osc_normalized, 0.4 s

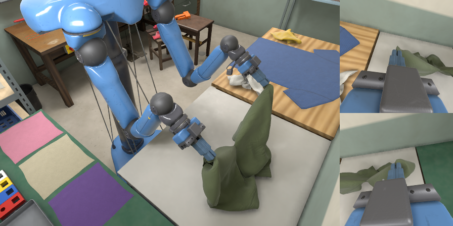R 622 -245 447, 85 -2 -53, -1 -100 1, 3. L 627 210 446, 85 -1 -53, -1 -100 0, 2. Base. Camera 769 -619 1047, -44 54 -72, 80 60 -3

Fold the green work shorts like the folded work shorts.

[0.000, 0.000, 0.000, 0.000, 0.000, 0.000, 0.88, 0.000, 0.000, 0.000, 0.000, 0.000, 0.000, 0.99, 0.000, 0.000, 0.000]
